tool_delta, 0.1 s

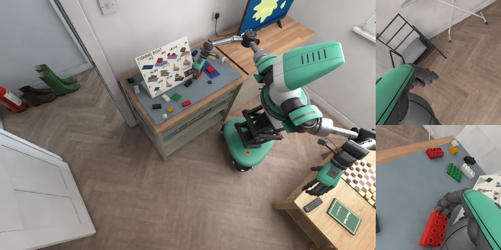R 126 989 970, -1 100 0, -60 0 -80, 59, tips 15 11 124, 24 85 126, 7 85 125, -10 41 58, -21 40 52. L 605 789 140, 0 100 -1, 58 0 82, 96, tips 15 12 123, 21 -106 124, 4 -106 125, -13 -107 122, -28 -104 102. Base. Camera 1054, 4 88 46, 100 -4 0

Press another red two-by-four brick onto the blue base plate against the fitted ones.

R505491481500500503485t500514499i500494500m499493499r500501499l500500500 L500500500 B500500500
